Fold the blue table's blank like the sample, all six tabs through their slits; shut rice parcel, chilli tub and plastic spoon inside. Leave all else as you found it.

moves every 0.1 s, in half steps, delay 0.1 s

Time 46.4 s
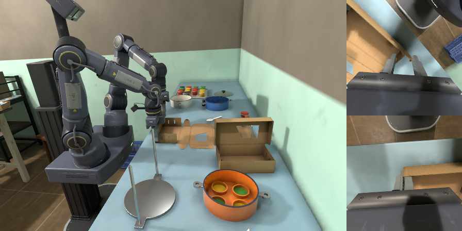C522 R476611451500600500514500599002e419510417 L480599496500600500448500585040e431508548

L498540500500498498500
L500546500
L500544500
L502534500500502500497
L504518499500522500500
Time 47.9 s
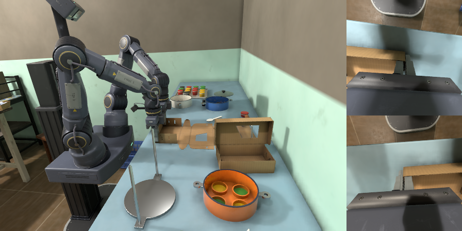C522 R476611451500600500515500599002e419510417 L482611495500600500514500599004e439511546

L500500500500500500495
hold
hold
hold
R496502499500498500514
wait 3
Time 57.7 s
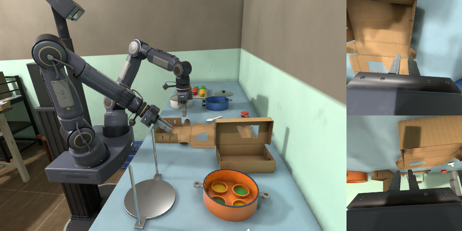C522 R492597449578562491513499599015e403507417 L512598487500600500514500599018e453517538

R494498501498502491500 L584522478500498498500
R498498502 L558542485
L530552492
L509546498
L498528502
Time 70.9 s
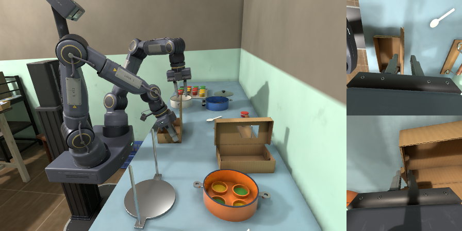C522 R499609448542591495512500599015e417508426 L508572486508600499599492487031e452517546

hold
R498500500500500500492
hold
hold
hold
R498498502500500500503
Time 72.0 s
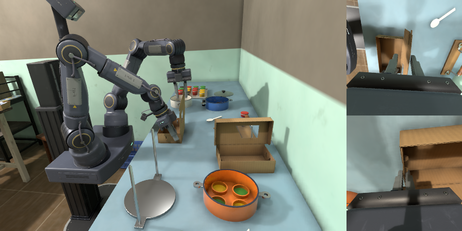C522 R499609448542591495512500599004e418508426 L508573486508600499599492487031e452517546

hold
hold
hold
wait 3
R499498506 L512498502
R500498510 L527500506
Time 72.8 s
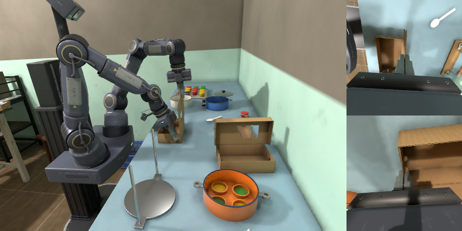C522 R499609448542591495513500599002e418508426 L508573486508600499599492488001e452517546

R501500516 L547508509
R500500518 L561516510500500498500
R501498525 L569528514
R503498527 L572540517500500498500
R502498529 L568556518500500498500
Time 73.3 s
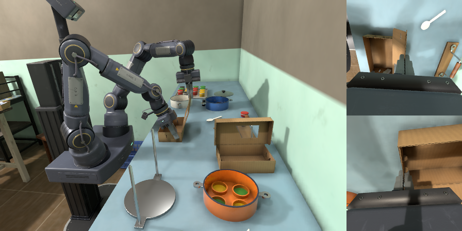C522 R500609451542591494513500599002e419508428 L520575488508600499599492488001e459521543

R502498529 L560564518
R503498527 L545570519500500498500
R503498527 L533570519
R502498521 L518558514500502498500
R503498517500500500516 L510544510
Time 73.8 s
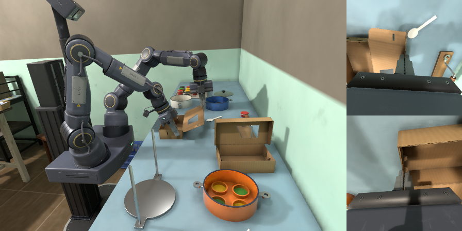C522 R500609458542591495512500599002e421508432 L535591493510600499599490488001e468529542

L501524504
hold
hold
R498500500 L498500500
hold
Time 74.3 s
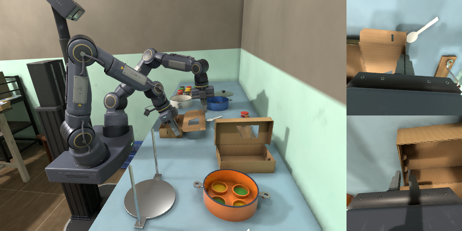C522 R501609460541591495512500599018e421508433 L537597495510599499599490487001e469530543

R496496499
R488478500
R484456501502504500500
R498436489509526508500
R521424478514548519500
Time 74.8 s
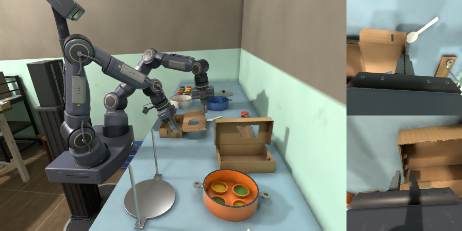C522 R499605460541591495513500599018e418508431 L537598495510600499599490487001e469530543

R548432467523568527500
R567450462527578530500
R574464458527584530500
R569472461523582525500
R564478464520586514500
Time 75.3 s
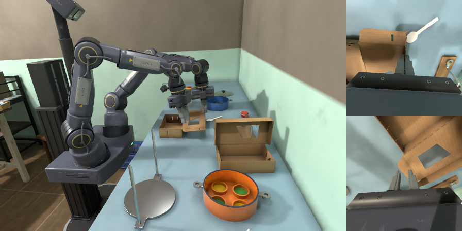C522 R512590452516599496567492573018e429511433 L537598495510599499599490487001e469530543

R559488469515588505500
R547496477508580500500
R538502483505570497500
R529504487503558496500
R523502488501546496500
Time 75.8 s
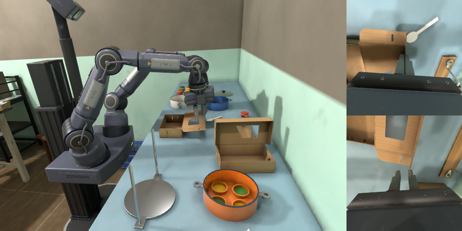C522 R526587445508600500599492508018e443519438 L537598495510599499599490487001e469530543

R511500494500524498500
hold
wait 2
R498500500
hold
R496500497
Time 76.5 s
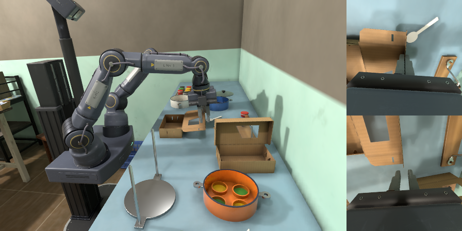C522 R530588444510600499599490487018e446521440 L537598495510599499599490487001e469530543

hold
hold
hold
R500508500500502498500
R500518502
R500530502500502500500
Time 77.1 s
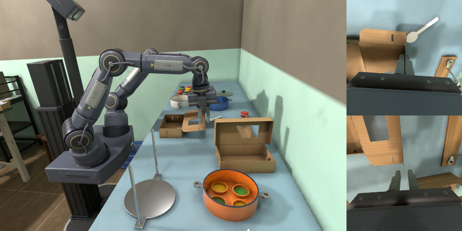C522 R529589443510599499599490487018e445520440 L537598495510600499599490487001e469530543

R500538502500502500497
R500534500
R500522500
R500510500
R498502500500500500484
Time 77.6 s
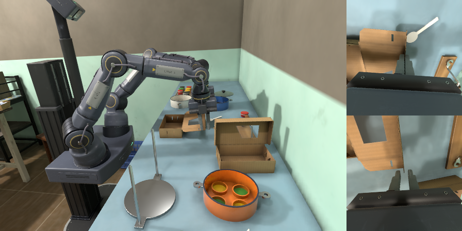C522 R530597444510599499598490486016e447522440 L537598495510600499599490487001e469530543

hold
hold
R498498500
R498498500498494500500
R502498500496466499500
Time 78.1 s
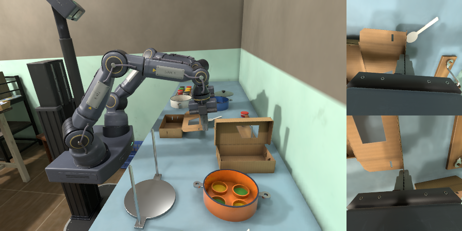C522 R530597444510599499598490486000e447522440 L537598495510599499599490487001e469530543

R506498501494432501500
R510498502491404502500
R511498504489390502500
R509498508490382500500
R508498510487378502500
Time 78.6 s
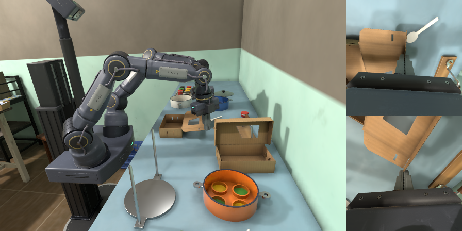C522 R532597444510600499582493557000e450524437 L537598495510599499599490487001e469530543

R506498511487380502500
R505498513489380502500
R502498513491392502500
R500498510492412500510
R499498506496448499508
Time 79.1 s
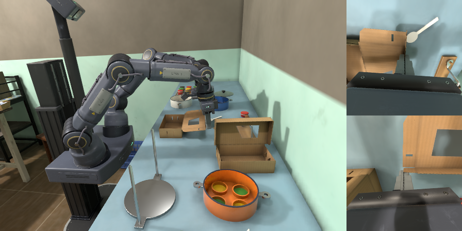C522 R534597447509600499494502600000e452526432 L537598495510600499599490487001e469530543

R497498504498480500500
hold
R498498500500500500500
hold
R500498500
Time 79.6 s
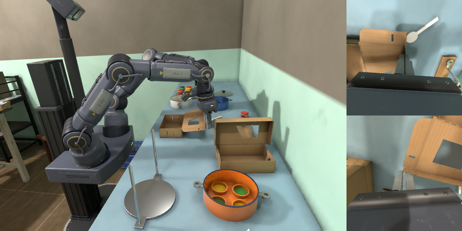C522 R534597448509600499478503598007e453526431 L537598495510599499599490487001e469530543

R504498503500498500500
R508498502500494500500
R513498498498478502500
R512498492495460505500
R504498482491436506500
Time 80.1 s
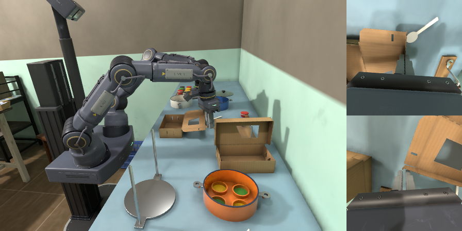C522 R536597448509600499468504594007e454528431 L537598495510599499599490487001e469530543

R495498473486416507500
R486498471484408507500
R477500471484406507500
R469502480482414507500
R469502490483430505500
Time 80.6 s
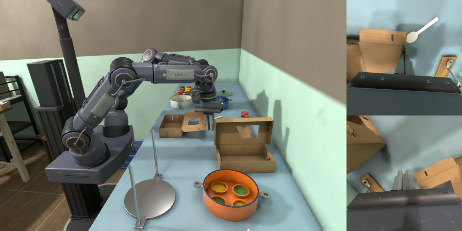C522 R534597441505599491411509545007e455530427 L537598495510600499599490487001e469530543

R476500505487454504500
R483498513493474503500
R491500514496488501500
R497500514
R500498512
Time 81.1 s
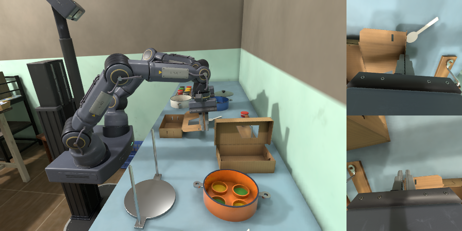C522 R529597443507599484401509515007e452526427 L537598495510600499599490487001e469530543

R500498512
R500498512
R500498512502500498493
hold
R498500502500500500500
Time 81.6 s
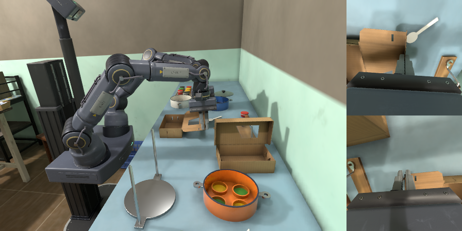C522 R530597445507599485402510515007e452527428 L537598495510600499599490487001e469530543

hold
R498500502 L498498500500498498500
hold
hold
hold
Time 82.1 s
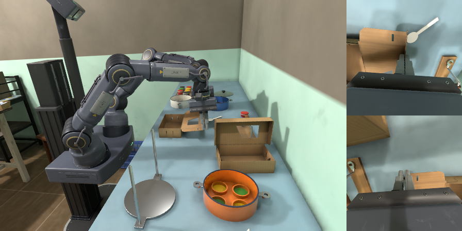C522 R530597445507599485402510515004e452527428 L537598495510599499599490487001e469530543

R489500504504530501500
R480500508506564499500
R474500515509592498500
R471502523511610498500
R474502529513616498500
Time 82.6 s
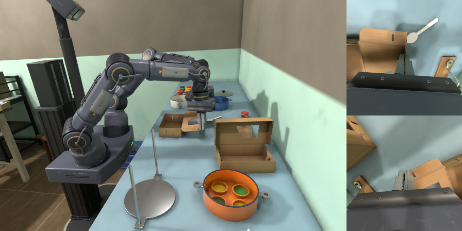C522 R526598447501599487421509560004e452526430 L537598495510599499599490487001e469530543

R479500534515620499500
R486500538513620498500
R494500540513620498500
R502498539513618498500
R509498536513622498500
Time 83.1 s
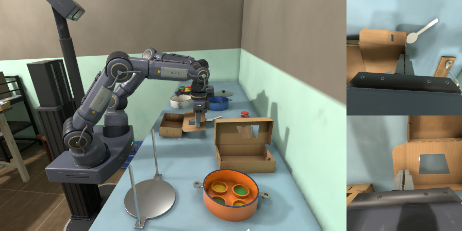C522 R523598455496600501516500599003e451525435 L537598495511599499599489488000e469530543

R516498532513622496500
R521496527511616496500
R521496518509590498500
R514496509506560499500
R507498504502530498500
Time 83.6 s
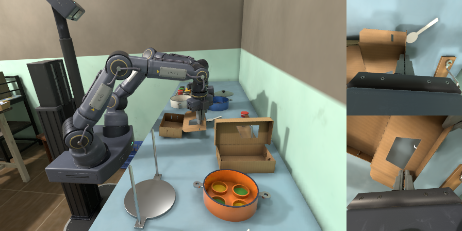C522 R527598462504599511589492544003e450524440 L537598495511599499599489489000e469530543

R500500498500504500500
R489500492496462499500
R478500485492424500500
R474500476489396502500
R477500471489384502500
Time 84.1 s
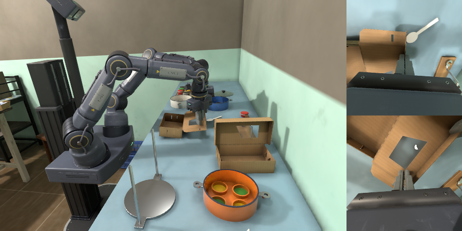C522 R526598461501600509575493566003e449524440 L537598495511599499599489488000e469530543

R482500468489382502500
R487500471489396502521
R493498482494434501500
hold
hold
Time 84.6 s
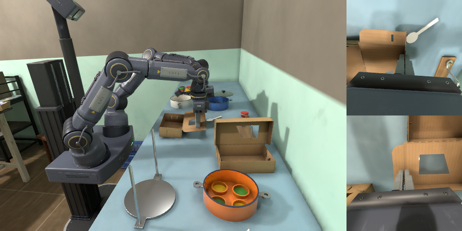C522 R523598454496600500504500600003e450524434 L537598495510599499599490488000e469530543

hold
hold
R498496500500500500504
R498482500
R498466498507500497506
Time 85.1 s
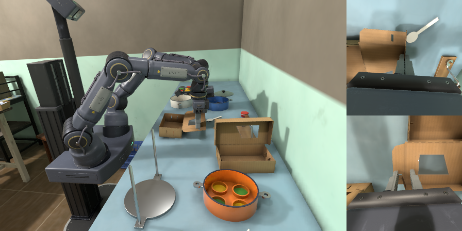C522 R523598454496600500503500600028e450524434 L537598495510599499599490488000e469530543

R493470493526502493500
R487484483546506487504
R486500481556508485500
R485506483557506483503
R487508485552506484500
